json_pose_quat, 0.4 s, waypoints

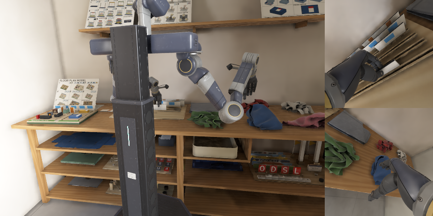R 352 -462 223, 0 0 -100, 100 0 0, 96, tips 15 -12 123, 21 106 124, 4 106 125, -13 107 122, -28 104 102. L 577 207 59, 0 0 -100, -97 -23 0, 1, tips 15 -38 124, 24 -54 125, 5 -53 125, -10 -40 59, -21 -40 54. Base. Camera -894 -515 477, 87 41 -26, 42 -91 -3
{"right": {"position": [0.352, -0.462, 0.223], "rotation": [0.001, -0.707, -0.707, 0.000], "gripper": 0.096, "thumb": [0.015, -0.012, 0.123], "index": [0.021, 0.106, 0.124], "middle": [0.004, 0.106, 0.125], "ring": [-0.013, 0.107, 0.122], "little": [-0.028, 0.104, 0.102]}, "left": {"position": [0.577, 0.207, 0.059], "rotation": [0.001, -0.784, 0.621, 0.003], "gripper": 0.001, "thumb": [0.015, -0.038, 0.124], "index": [0.024, -0.054, 0.125], "middle": [0.005, -0.053, 0.125], "ring": [-0.010, -0.040, 0.059], "little": [-0.021, -0.040, 0.054]}, "base": [0.000, 0.000, 0.000]}

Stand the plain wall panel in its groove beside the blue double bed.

{"right": {"rotation": [0.001, -0.707, -0.707, 0.001]}, "left": {"position": [0.577, 0.207, 0.086], "rotation": [0.000, -0.784, 0.621, -0.003], "gripper": 0.000, "thumb": [0.018, -0.059, 0.115], "index": [0.022, -0.044, 0.121], "middle": [0.005, -0.042, 0.120], "ring": [-0.010, -0.041, 0.058], "little": [-0.021, -0.041, 0.052]}}
